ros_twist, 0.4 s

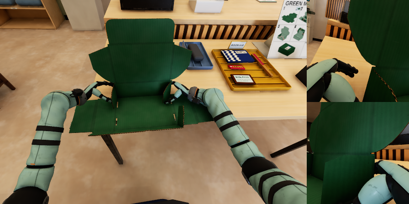R 596 -132 795, 1 84 -54, 91 22 36, 77, tips 28 -4 103, 17 86 105, 3 86 105. L 609 97 821, -1 -88 -47, -100 1 0, 81, tips 12 10 103, 18 -88 105, 3 -90 105. Base. Head -8 39. Camera 190 -13 1275, 60 -11 -79, -14 -99 3

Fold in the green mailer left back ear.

right_twist: {linear: {x: 0.000, y: 0.000, z: 0.000}, angular: {x: 0.00, y: 0.00, z: 0.00}}
right_gripper: {position: 0.074}
right_thumb: {thumb_x: -0.005, thumb_y: 0.000, thumb_z: 0.000}
right_index: {index_x: 0.000, index_y: 0.000, index_z: 0.000}
right_middle: {middle_x: 0.000, middle_y: 0.000, middle_z: 0.000}
left_twist: {linear: {x: 0.010, y: -0.094, z: -0.007}, angular: {x: -0.21, y: -0.01, z: 0.14}}
left_gripper: {position: 0.081}
left_thumb: {thumb_x: 0.000, thumb_y: 0.000, thumb_z: 0.000}
left_index: {index_x: 0.000, index_y: 0.000, index_z: 0.000}
left_middle: {middle_x: 0.000, middle_y: 0.000, middle_z: 0.000}
cmd_vel: {linear: {x: 0.000, y: 0.000}, angular: {z: 0.000}}
head: {pan: 0.00, tilt: 0.00}
